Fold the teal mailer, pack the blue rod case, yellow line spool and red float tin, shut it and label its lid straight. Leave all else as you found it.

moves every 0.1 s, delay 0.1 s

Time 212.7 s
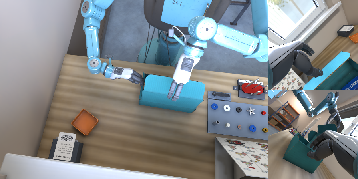C570 R509723341568569476565428477017t515531624i521563625m504563626e453696424 L539670316489598481527521594070t515496624i521411626m504411625e621650346

hold
R500500499 L492510503503500497500t501496500i500504500m500504500
R500502499 L485520507505501494500t501494500i500503500m500502500
R498512499 L486523514505501494500t500498500i500501500m500502500
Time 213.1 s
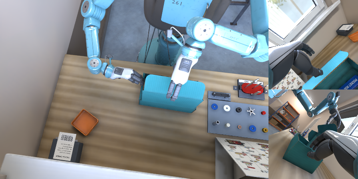C570 R509723341568569476566428477017t515531624i521563625m504563626e453695424 L538671316491598483528519594068t515495624i521412626m504411625e620651346

R497521500 L494521519505500496500t500497500i500502500m500502500
R498519501 L500522523505500498500t500490500i500507500m500505500e498509501
Rm500495499 L503524522504500499500t501483498i500512499m500507499
Ri500495499m500491499 L503527521t501504500i500498500m500499500
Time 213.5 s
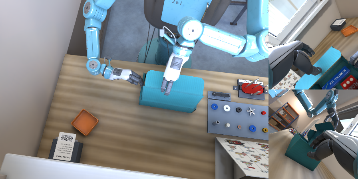C570 R507725341569567475564426478024t515531624i521568626m504571626e455697423 L535682325497600491529510595053t514485624i521418626m504416625e615654347

Ri500493498m500489498 L503529520t501512500
Ri500492498m500488498 L503532516499500500500t501516501
Ri500491498m500486498 L502533511498500500500t501511500m500499500
Ri500490498m500485497 L501533507496500501500
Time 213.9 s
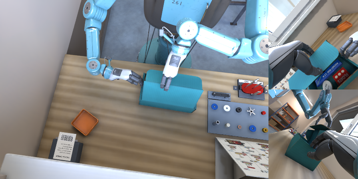C570 R508725341570567475564426479023t515531624i521568626m504570626e455697423 L536694333497599490529510595064t515493624i521414626m504415625e616661348

Ri500490498m501484497 L501531505494500502500t500501500e506515505
Ri500489497m501484496 L501527502491500503500t500490500i500503500m500502500
Rm501483496 L500522499490500503500t500489500
Ri499489497m500483495 L500514498i500503500
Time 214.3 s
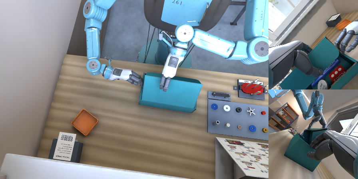C570 R508725341570567474563426479021t515531624i522566626m504568626e455697423 L537705336494598481529520594063t515493624i521415626m504415625e618667350

Rm500482495 Lt500493500i500504500m500502500
Ri499489497 L500503496499500500500
Ri499489497m500481494
Ri499489497
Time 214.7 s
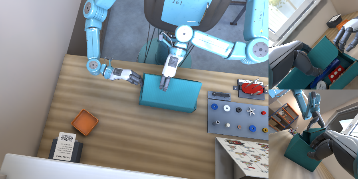C570 R508725341570567474563425479020t515531624i521565626m504567626e455697423 L537707336493597477529524593061t515492624i521416626m504417625e619670351

Rm501481493 L499503496499500500500t500494500i500502500
Rm501481493 L500509499496500501500t500495500i500501500
Ri500489497m501480493 L501514503493500502500t500496500m500499500
L501518503493500502500i501500500
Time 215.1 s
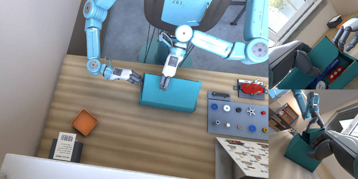C570 R508724341570567475563425479019t515531624i521564625m503566626e455697423 L537708337491596474529527592061t515493624i521416625m504417625e619670352

Rm502480492 L501519502495500501500t500497500
Rm502480492 L501518503i500501500
R499516500 L501517504501500499500e499505502
R498509501 L501512504506500498500t500494500i499503500m500502500
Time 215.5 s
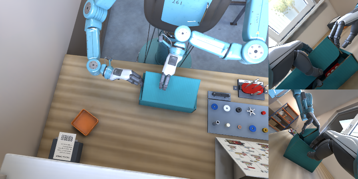C570 R508724341570567474563425479018t515531624i521563625m504565626e455697423 L537713339489594468528534590064t515494624i521414625m504415625e619675353

R495499502t500499500i499491497m500479491 L500506502511500496500t501493500i500505500
R484485504e484486506 L500502502515499494500t501492500m500503500
R475473505m500497498e480481506 L500501503517499494500
R481477503i500506502m500513506e486485504 L501503505516500495500t500496500i500502500
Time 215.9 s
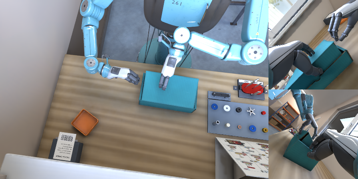C570 R504720342568569476565428477005t515530624i521554623m505546618e452695425 L537716341495598482529518594061t516490624i521415625m504414625e618675353

Ri500508503m499516507 L501507506513501496500t499498500i500501500m500503500
Ri500507502 L501511505509500497500t499499500
Rm500505501 L500512503506500498500
R500500500m500502500 L500511502t500501500m500501500
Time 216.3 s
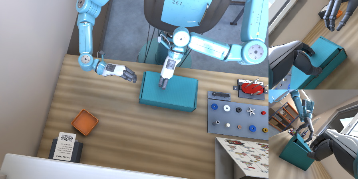C570 R500716342568570476566428477017t515530624i521562625m504562625e448691426 L538718344499600498530502596059t515489624i521416625m504414625e618675353

L501510501t500503500i500499500
Ri500501500
L500504500501500500500
Li500499500
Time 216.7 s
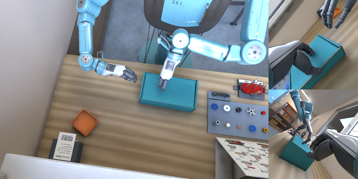C570 R500716342568569476566428477018t515530624i521563625m504563625e448691426 L538721345500600499530501595061t515491624i521416625m504414625e618676354

Lm500501501
L500500500500500500500
R500500500 Li500498500
Li500499500
Lm500502500
Li500501500
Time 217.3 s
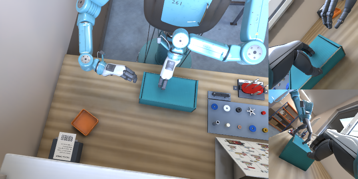C570 R500716342568569476566428477018t515530624i521563625m504563625e448691426 L538721345499600499530501595063t515492624i521414625m504414626e618676354

L500501499
R500501499 L500503499501500500500
L500501498502500499500
L501491498
R500501500 L500483498
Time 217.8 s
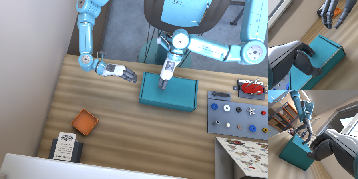C570 R501716342568569476566428477018t515530624i521563625m504563625e448691425 L538721344500600500530500595062t515492624i521415625m504416625e618676354

L500485499m500499500
hold
hold
L500500499
